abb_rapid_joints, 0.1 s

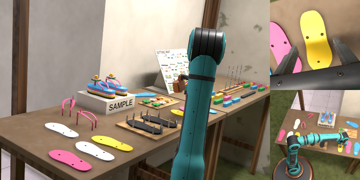R joints 43 6 104 0 70 -62, 531 -441 55, 0 0 -100, -32 95 0, 74. Camera -636 732 526, 80 -55 -25, -54 -83 11
MoveAbsJ [43.3,6.4,103.6,0.3,69.8,-61.9], vmax, fine, tool0;
g_MoveTo 74.2;

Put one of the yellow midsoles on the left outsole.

MoveAbsJ [43.3,6.5,104.1,0.3,69.2,-61.8], vmax, fine, tool0;
